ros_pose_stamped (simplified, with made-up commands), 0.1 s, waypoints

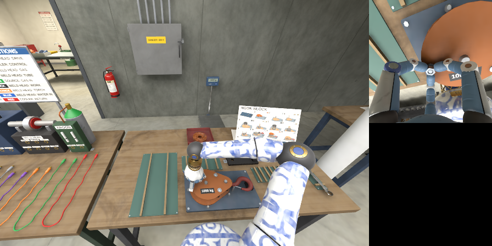R 402 104 70, 0 0 -100, -70 -71 0, 16, tips 0 -16 132, 14 8 132, -14 9 133. Base. Camera 27 151 743, 80 0 -60, -1 -100 0
pose: {position: {x: 0.4018, y: 0.1037, z: 0.0695}, orientation: {x: -0.925, y: 0.381, z: 0.001, w: 0.002}}
gripper: {position: 0.0162}
thumb: {thumb_x: 0.0000, thumb_y: -0.0156, thumb_z: 0.1324}
index: {index_x: 0.0142, index_y: 0.0080, index_z: 0.1323}
middle: {middle_x: -0.0140, middle_y: 0.0085, middle_z: 0.1328}
base: {forward: 0.0000, left: 0.0000, turn_left: 0.000}

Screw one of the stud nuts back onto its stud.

pose: {position: {x: 0.4018, y: 0.1031, z: 0.0690}, orientation: {x: -0.779, y: 0.627, z: 0.000, w: 0.002}}
gripper: {position: 0.0139}
thumb: {thumb_x: 0.0000, thumb_y: -0.0144, thumb_z: 0.1315}
index: {index_x: 0.0125, index_y: 0.0066, index_z: 0.1316}
middle: {middle_x: -0.0118, middle_y: 0.0065, middle_z: 0.1310}
base: {forward: -0.0003, left: 0.0004, turn_left: 0.000}
